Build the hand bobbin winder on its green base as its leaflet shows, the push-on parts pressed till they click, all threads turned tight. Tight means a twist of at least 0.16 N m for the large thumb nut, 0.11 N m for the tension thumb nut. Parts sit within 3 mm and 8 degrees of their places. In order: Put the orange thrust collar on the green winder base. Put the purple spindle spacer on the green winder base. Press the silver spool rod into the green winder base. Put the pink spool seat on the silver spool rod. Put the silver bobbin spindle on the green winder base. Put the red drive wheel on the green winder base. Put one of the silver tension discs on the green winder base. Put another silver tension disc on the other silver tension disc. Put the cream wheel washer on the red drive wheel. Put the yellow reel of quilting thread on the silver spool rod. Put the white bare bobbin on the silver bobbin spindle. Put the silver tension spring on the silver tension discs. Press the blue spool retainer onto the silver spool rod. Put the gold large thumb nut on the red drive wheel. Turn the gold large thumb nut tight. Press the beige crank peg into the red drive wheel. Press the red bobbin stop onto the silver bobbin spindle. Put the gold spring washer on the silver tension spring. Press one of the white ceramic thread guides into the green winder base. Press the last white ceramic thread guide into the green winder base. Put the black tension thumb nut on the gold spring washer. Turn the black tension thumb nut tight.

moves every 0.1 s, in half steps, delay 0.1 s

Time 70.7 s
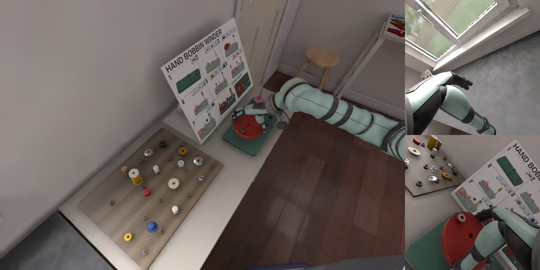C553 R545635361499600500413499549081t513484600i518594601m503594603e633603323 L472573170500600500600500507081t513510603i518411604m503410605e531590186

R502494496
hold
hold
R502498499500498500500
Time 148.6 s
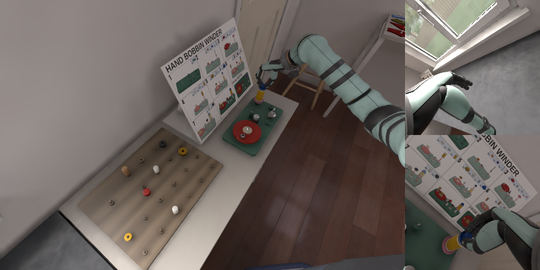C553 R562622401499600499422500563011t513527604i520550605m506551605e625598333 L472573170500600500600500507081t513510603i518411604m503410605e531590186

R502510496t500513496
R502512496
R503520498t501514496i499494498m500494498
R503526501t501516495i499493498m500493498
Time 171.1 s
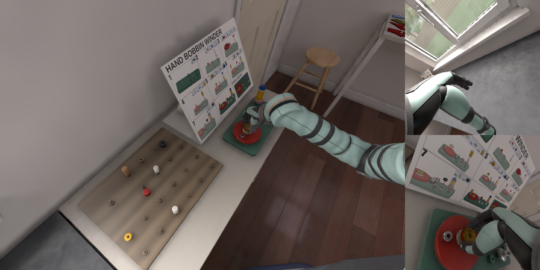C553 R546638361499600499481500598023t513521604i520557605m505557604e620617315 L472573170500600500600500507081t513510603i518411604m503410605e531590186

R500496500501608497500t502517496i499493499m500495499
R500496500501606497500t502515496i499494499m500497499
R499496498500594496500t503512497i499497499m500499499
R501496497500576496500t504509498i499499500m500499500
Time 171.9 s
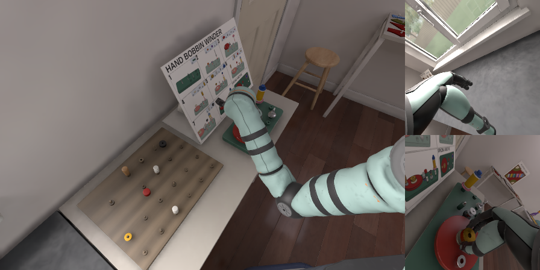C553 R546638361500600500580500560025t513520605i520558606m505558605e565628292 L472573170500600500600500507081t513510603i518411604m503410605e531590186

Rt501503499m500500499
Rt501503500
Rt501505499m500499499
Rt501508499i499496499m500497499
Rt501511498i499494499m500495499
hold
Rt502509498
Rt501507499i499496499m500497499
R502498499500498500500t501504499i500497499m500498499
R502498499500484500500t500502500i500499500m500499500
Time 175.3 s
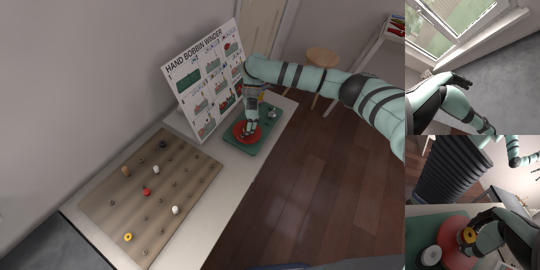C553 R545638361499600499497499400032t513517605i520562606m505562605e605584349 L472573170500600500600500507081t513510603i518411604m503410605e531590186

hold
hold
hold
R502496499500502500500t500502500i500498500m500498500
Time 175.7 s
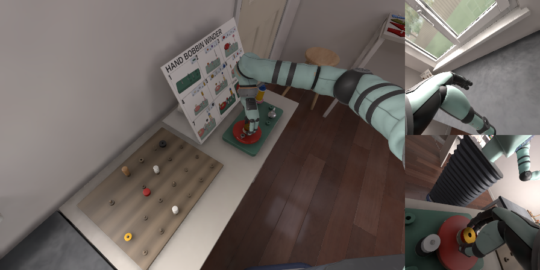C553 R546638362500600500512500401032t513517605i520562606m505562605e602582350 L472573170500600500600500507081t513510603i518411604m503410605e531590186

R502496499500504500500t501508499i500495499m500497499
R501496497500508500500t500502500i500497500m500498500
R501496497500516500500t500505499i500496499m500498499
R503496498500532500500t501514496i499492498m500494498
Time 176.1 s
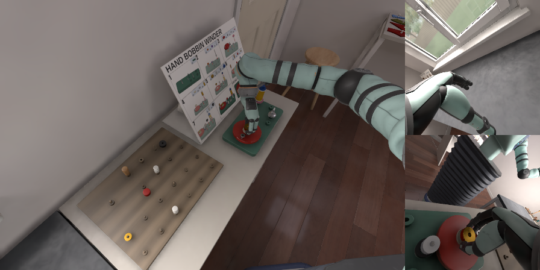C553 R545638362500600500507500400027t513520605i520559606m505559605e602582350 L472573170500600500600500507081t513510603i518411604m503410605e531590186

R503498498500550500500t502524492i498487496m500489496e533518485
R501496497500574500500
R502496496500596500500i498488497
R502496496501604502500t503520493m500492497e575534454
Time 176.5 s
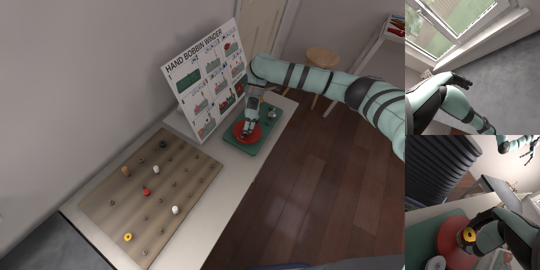C553 R545638362501600500461500408023t512522604i520557605m505557604e610585347 L472573170500600500600500507081t513510603i518411604m503410605e531590186

R501496497501606502500t503518495i499491498m500493498
R501496497501606502500t503514496i499493498m500495499
R501498497500606500500t503510498i499495499m500497500e559522447
R501498497501606502500t502507498i499496499m500498499e548524447
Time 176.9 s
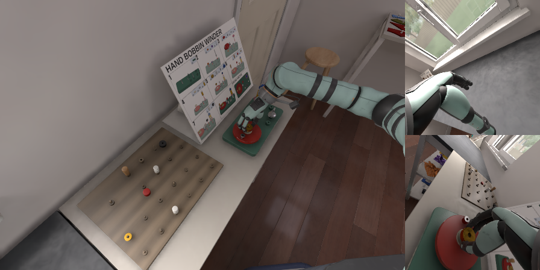C553 R546638362501600500406501466023t512522604i521557605m505557604e627591337 L472573170500600500600500507081t513510603i518411604m503410605e531590186

R501498497501604502500t502505499i499497500m500499500e534528450
R501498497501604502500t502504499i499498500m500501500
R501498497501606502500t502507499m500499500e493556456
R501498497500606500500t502509499i499496499
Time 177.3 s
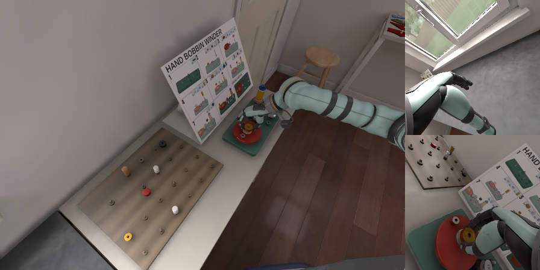C553 R546638361500600499410501544025t513520604i520558606m505558605e635597326 L472573170500600500600500507081t513510603i518411604m503410605e531590186

R499496498502606499500t502510498i499495499m500497499e439582463
R499498498502608499500
R499498498502608499500t502507498i500497499m500498499
R498496501502606496500t502506499i500498499m500499500
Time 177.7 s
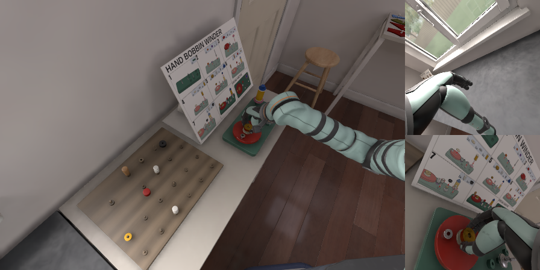C553 R546638361499600499472501596024t512520604i520557605m505557604e623614317 L472573170500600500600500507081t513510603i518411604m503410605e531590186

R498496501502606496500t502505499m499500500
R499496498501606497500t503511498i500498500m500499500
R499496498500604496500t504515496i500497499m500497499
R498496497500586496500i499496499
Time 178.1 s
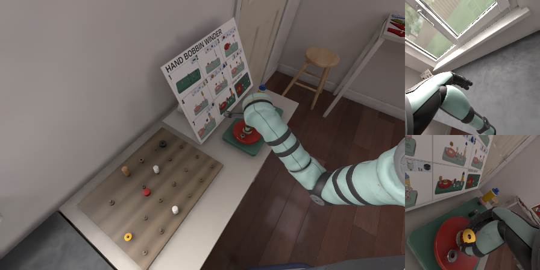C553 R546638362498600500550501586025t512519605i520556605m505557604e589630301 L472574170500600500600500507081t513510603i518411604m503410605e531590186

R500496496500564496500t504513497i499497499e384484463
R501496497500534496500t503511498i499496499m500496499
R499496498501510497500t503513497i499495499m500495499
Ri499494499
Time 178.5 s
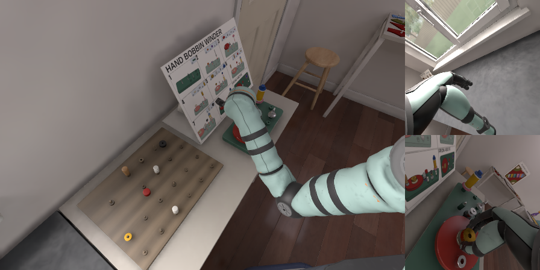C553 R546638361500600500580501560024t513521604i520557605m505557605e565629293 L472573170500600500600500507081t513510603i518411604m503410605e531590186

hold
R502496499499498498500t502509498i500495499m500496499
R502496499500484500500t501503500i500499500m500499500
R502496499500466500500t500499500i500501500m500501500
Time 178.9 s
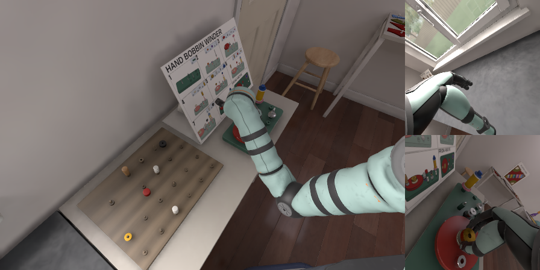C553 R546638361500600500579500562024t513521604i520557605m505557605e564628293 L472573170500600500600500507081t513510603i518411604m503410605e531590186

R502496499500438500500t500499500i500502500m500502500
R503496501501412502500t499498500i500502500m500502500
R502498499501402502500t499498500i500502500m500502500e655492551
R503498498498400501500
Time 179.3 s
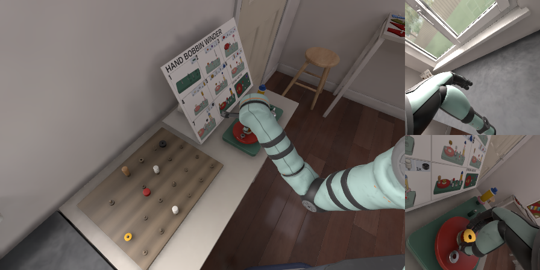C553 R545638362500600501536499593029t514518605i520559605m505560605e583631297 L472573170501600500600499507081t513510603i518411604m503410605e531590186

R503496498497400502500e659444570
R502496496497400502500
R502496496498400501500
R502496499499398503500i500501500
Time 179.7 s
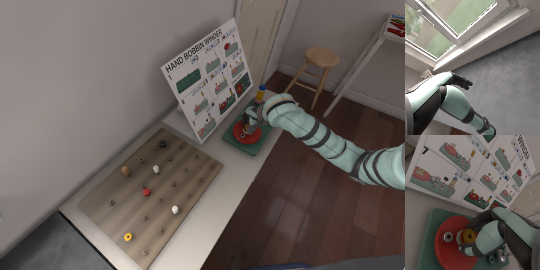C553 R545638361502600500462500592031t513517605i520560605m505561605e616620312 L472573170500600500600500507081t513510603i518411604m503410605e531590186

R502496499498398504500e574422540
R504494500498400504500m500501500
R503494501498400504500e526434545
R503494501499400503500e501450546
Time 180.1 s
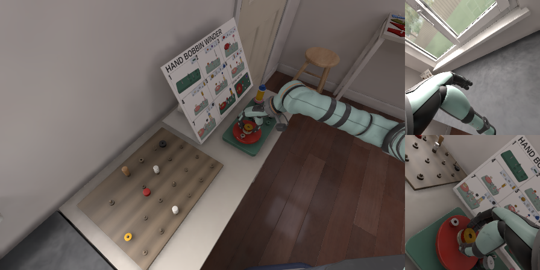C553 R546638361502600500408501539032t513517605i520561605m505561605e633603323 L472573170500600500600500507081t513510603i518411604m503410605e531590186

R501494502499400503500
R500496500498400501500e462476550
R500494500498400501500
R500494500498400501500
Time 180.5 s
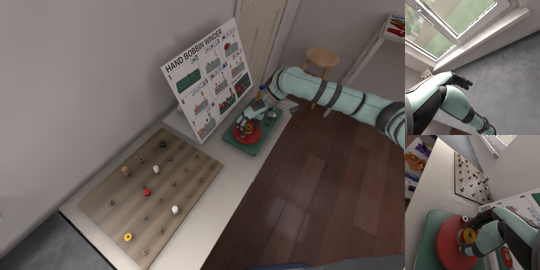C553 R546638361501600500406501465032t513517605i520561605m505562605e629594333 L472573170500600500600500507081t513510603i518411604m503410605e531590186

R500494500498400501500
R502494499498400501500
R502494499500400500500
R500494500500404500500
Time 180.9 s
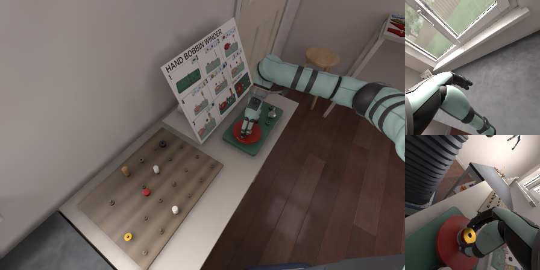C553 R546638361500600500457500410032t513517605i520561605m505562605e615588344 L472573170500600500600500507081t513510603i518411604m503410605e531590186

R500494500500420500500
R502494499500440500500
R502494499502466499500
hold
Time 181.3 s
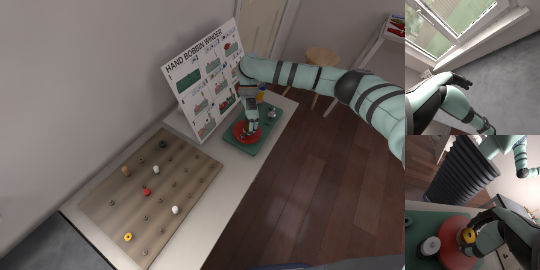C553 R545638361500600500510500401032t513517605i520561605m505562605e603582350 L472574170500600500600500507081t513510603i518411604m503410605e531590186

hold
hold
R502498499500502500500t500503500i500497500m500497500
R501498497500504500500t500504500i500498500m500498500
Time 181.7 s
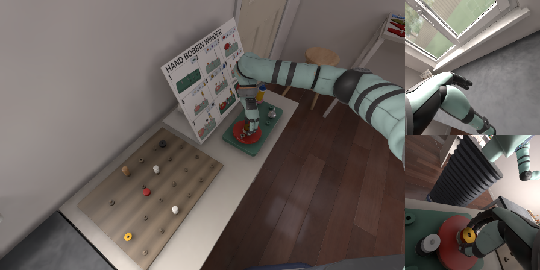C553 R545638362500600500512500401032t513517605i520561605m505562605e602582350 L472573170500600500600500507081t513510603i518411604m503410605e531590186

R502496496500508500500t501512498i499494499m500495499e502510496
R503496498500516500500t502520494i499490498m500491497
R502496499500532500500t503525491i499488497m500489496
R502496496500550500500t503521493m500491497
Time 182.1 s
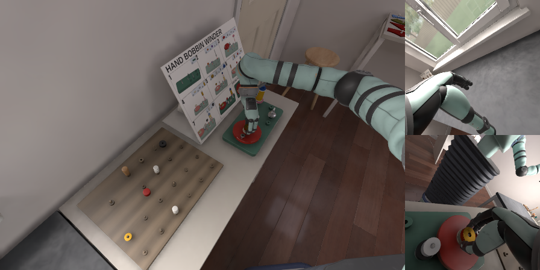C553 R545638362500600500501500400023t512522604i520558605m505558605e603583349 L472573170500600500600500507081t513510603i518411604m503410605e531590186

R502496496501574502500i498488497m499491497
R502496496501596502500t503517495i498491498m499493498
R502496496500604500500t502513497i499493499m500496499e574536452
R502496496500606500500t502510498i499495499m500498500
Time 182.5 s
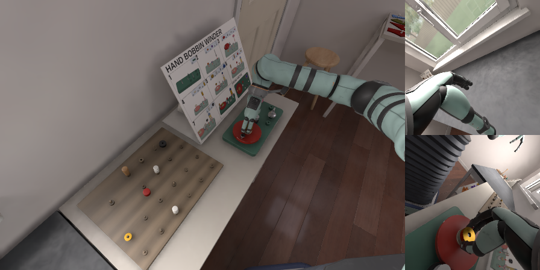C553 R545638362501600500443501418023t512522604i520558605m505557604e614587345 L472573170500600500600500507081t513510603i518411604m503410605e531590186

R501496497501606502500t502507499i499496499m500499500
R501498497501608502500t503506499i499497499m500499500
R502498499501608502500t502505499i499498500m501500500e552522447
R502496499501606502500t502504499i500499500m500501500e534532448
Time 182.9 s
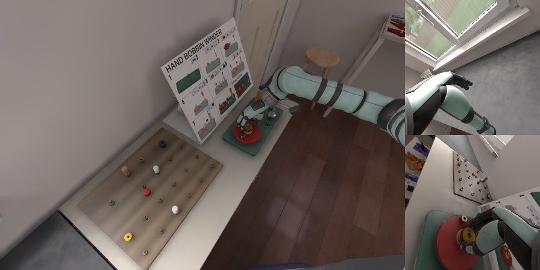C553 R546638362502600500401501485025t512521605i520558605m505557605e630592334 L472573170500600500600500507081t513510603i518411604m503410605e531590186

R501496497501606502500t502503499m500501500
R500498496501606502500e492556454
R500498496501606502500m500499500
R499496498503606501500t502508499i499497499m500497499e441580462
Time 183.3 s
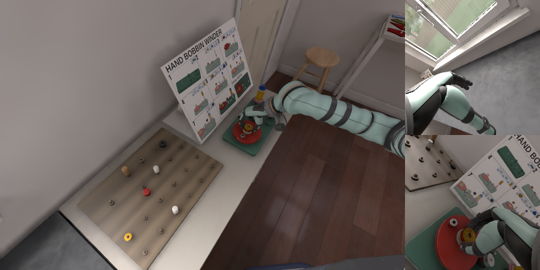C553 R546638361500600499421501562026t513520604i520558606m505559605e634601324 L472573170500600500600500507081t513510603i518411604m503410605e531590186

R500496500502608499500t502512498i499495499m500495499
R500496500502608499500t502514496i499494498m500495498e384592456
R498494501503608498500t502513497i499494499
R498494501503608498500t502510498i499496499m500498499
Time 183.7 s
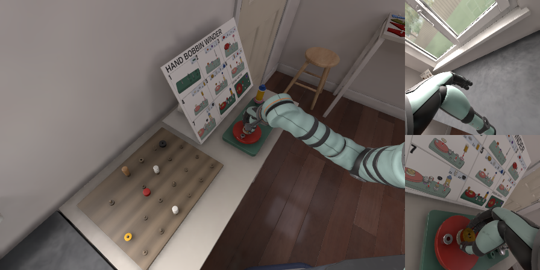C553 R546638362499600499491501600024t513520604i520556605m505557605e617619314 L472573170500600500600500507081t513510603i518411604m503410605e531590186

R500494500501608497500t502510498i500498500m500499500
R501496497500604496500t503509498i500499500
R500496496500586496500t503508499i500501500m500500501
R501496497501564497500t503506499
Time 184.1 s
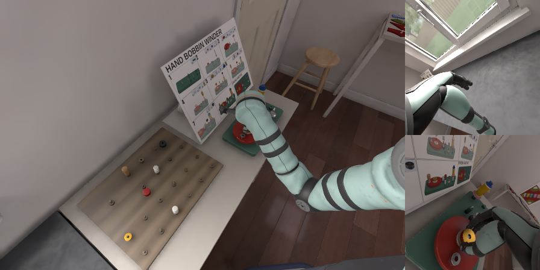C553 R546638362499600499565501576024t512520605i520557605m505557605e579631297 L472574170500600500600500507081t513510603i518411604m503410605e531590186

R501496497501534497500t502504500m500499500e440486484
R501496497501510497500m500499499
Rt501503499
Rt501503499i500499500
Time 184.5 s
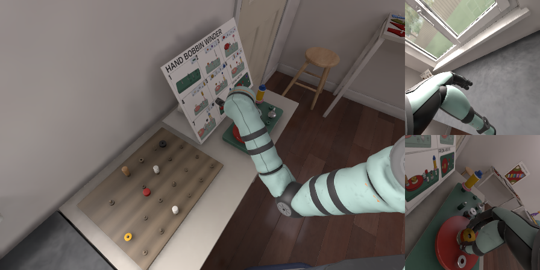C553 R546638361500600500580501560025t513520605i520558605m505558605e564628293 L472573170500600500600500507081t513510603i518411604m503410605e531590186

R502496499502498499500t501502500m500499500
R502496499502486499500t500501500i500499500
R502496499500466500500t500500501i500501500m500501500
R502498499500438500500t500499500m500501500
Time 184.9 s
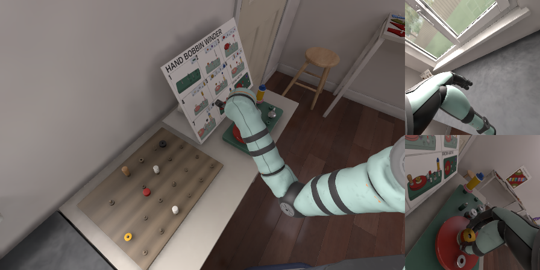C553 R545638361500600500574499567026t513520605i520558605m505559605e567629293 L472574170501600500600500507081t513510603i518411604m503410605e531590186

R503496501500414500500t500498500i500502500m500502500e633508538
R504496500498402501500t500497500i500503500m500503500
R503496498498400501500t500497500m500502500e665464566
R502496496498400504500
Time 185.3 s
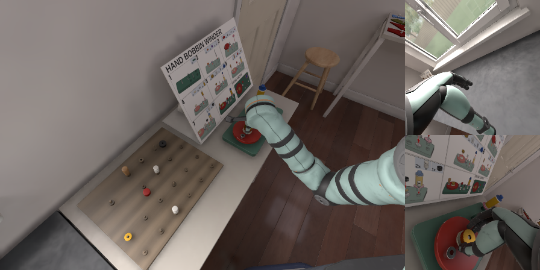C553 R545638362501600501518499598032t513517605i520561605m505562605e593630301 L472573170500600500600500507081t513510603i518411604m503410605e531590186

R502498496497398502500
R503496498497398502500
R503496498498400504500t500501500
R502494499498400504500e570424538
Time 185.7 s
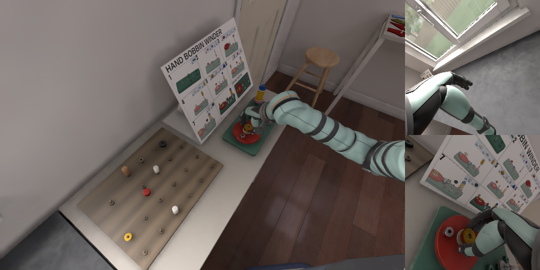C553 R546638361502600500444501583034t513516605i520562605m505562606e623614316 L472573170500600500600500507081t513510603i518411604m503410605e531590186

R502494499499400503500
R503494501499400503500e526434545
R504496502498400504500
R501496502498400504500e480464546
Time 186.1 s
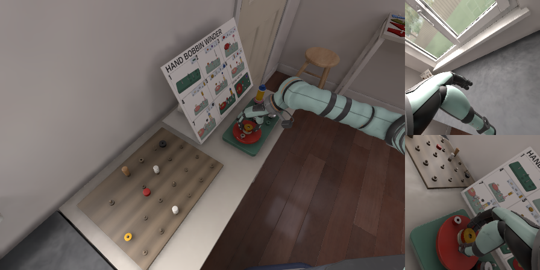C553 R546638361502600500402502521033t513516605i520562605m505562606e634598326 L472573170500600500600500507081t513510603i518411604m503410605e531590186

R501494502499400503500
R500494500498400501500
R500494500498400501500e436480553
R500494500498400501500
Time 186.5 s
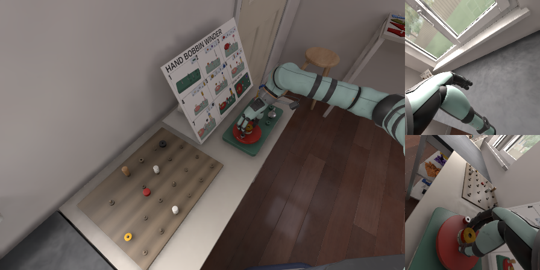C553 R546638361501600500415501447033t513516605i520562605m505562606e627591336 L472573170500600500600500507081t513510603i518411604m503410605e531590186

R500494500500400500500
R500494500500400500500
R500494500500404500500
R500492500500420500500t500500499
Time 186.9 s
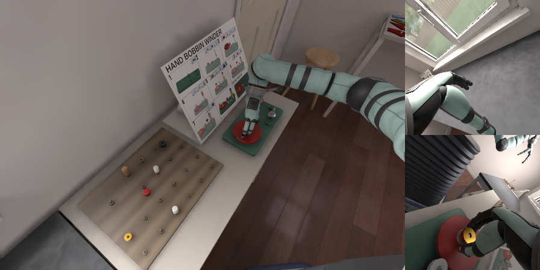C553 R546638361500600500475500403033t513516605i520562605m505562605e611586346 L472573170500600500600500507081t513510603i518411604m503410605e531590186

R502492499500440500500
R502494499502466499500
R502496499
hold
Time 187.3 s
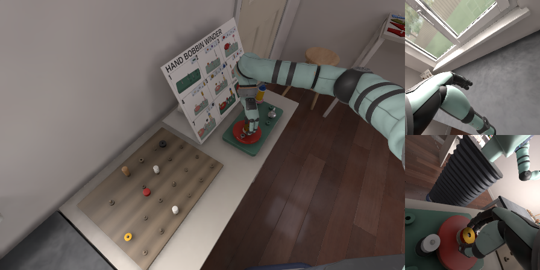C553 R545638362500600500512500401033t513517604i520562605m505562605e602582350 L472573170500600500600500507081t513510603i518411604m503410605e531590186

hold
R501496497500502500500t500502500i500497500m500497500
R501496497500504500500t500504500i500496500m500496500
R502496499500508500500t500504500m500496500
R503496498500516500500t500505499i500497499m500497499
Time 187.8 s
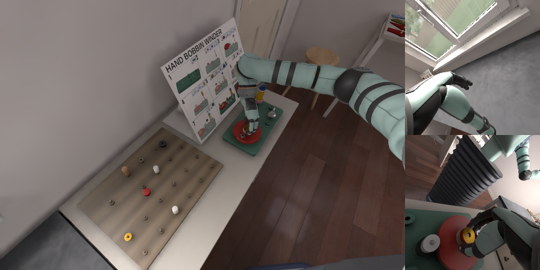C553 R545638362500600500511500401029t513518604i520560606m505560605e602582350 L472573170500600500600500507081t513510603i518411604m503410605e531590186

R503498498500532500500t501513497i499493498m500494497e520514491
R502498499501550502500t502522493i498489497m500490496
R502496499501574502500t503523493i498488497m500489496
R501496497500596500500t503523492i498487497m499488496
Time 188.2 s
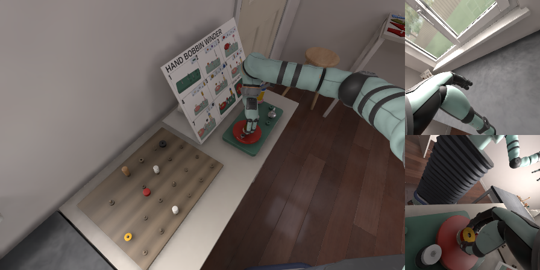C553 R545638362500600500486500401023t513522604i520558605m505557604e607584348 L472573170500600500600500507081t513510603i518411604m503410605e531590186

R502496496500604500500t503521493m499489496e573534455
R503496498501606502500t502518494i499490497m500492497
R502498499501606502500t501513496i499493498m500495498
R501498497501606502500t501509498i499495499m500496499e559520447
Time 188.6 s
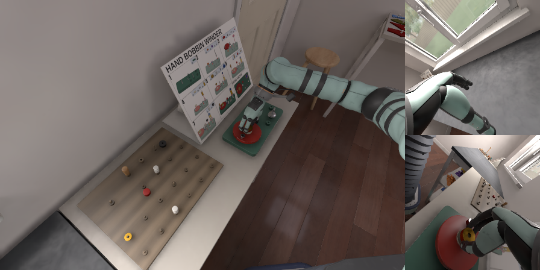C553 R546638362501600500421501439022t513522604i520557605m505556605e623590339 L472573170500600500600500507081t513510603i518411604m503410605e531590186

R501496497501604502500t501506499i499497500m500498500
R502496499501604502500t501505499i500498500m500499500e534524455
R501498497501604502500t501504500
R501498497501606502500t501502500i499498500m500499500e490560455
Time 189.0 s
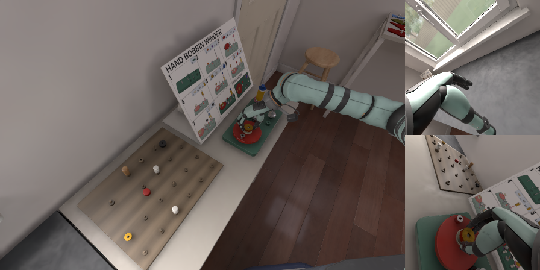C553 R546638362501600500401501516024t513521604i520558606m505557605e634594329 L472573170500600500600500507081t513510603i518411604m503410605e531590186

R501498497500606500500i499499500m501500500
R501498497500606500500t501502499e440580465
R499498498502606499500
R499498498501606497500t501501500m499500500
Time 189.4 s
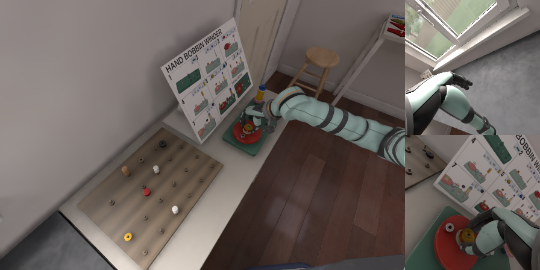C553 R546638362499600499444500583026t512519605i520558606m506558605e629608320 L472573170500600500600500507081t513510603i518411604m503410605e531590186

R499496498501608497500t502506499i500498499m499498499e354594439
R500496500502606496500t501510499i500496499m499496499
R499498498500606496500t501504500i500501500m501500500
R498498497500602496500m500502501
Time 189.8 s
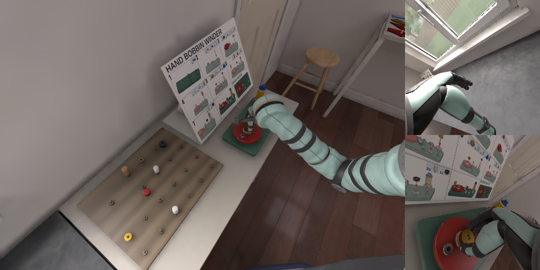C553 R546638362497600500523500597026t512518605i520556605m505556605e600627306 L472573170500600500600500507081t513510603i518411604m503410605e531590186

R498498497499584494500t503505499
R500498496499556494500t502506499e396488468
hold
R501496497501504497500t502505500
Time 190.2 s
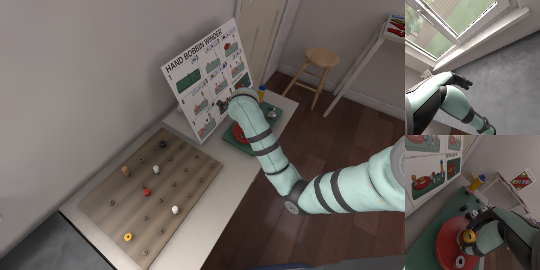C553 R546638362499600500576501565026t512519605i520558605m505558606e568629294 L472574170501600500600500507081t513510603i518411604m503410605e531590186

hold
Rt501505499m500498499
Rt501506499i500499500
R502498499500496500500t501502499i500503499m501502499
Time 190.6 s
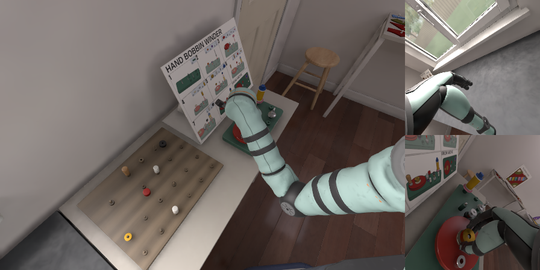C553 R546638361500600500577500564026t513520605i520558606m505559606e567629293 L472573170500600500600500507081t513510603i518411604m503410605e531590186

R502498499500482500500t501500499i500504499m501503499
R502498499500460500500t500499499m501504499
R504496500501432502500m500502500
R504496500501412502500t500499500i500500501e645498547
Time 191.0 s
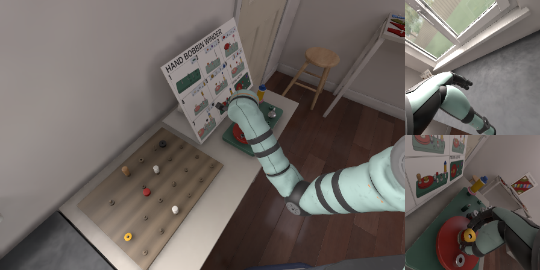C553 R545638362500600500566499575029t514520604i520562605m506561605e573630295 L472574170501600500600499507081t513510603i518411604m503410605e531590186

R503496498500402500500t500499501
R503496498498400501500t499499500e665448573
R503496498497400502500
R502498496497400502500
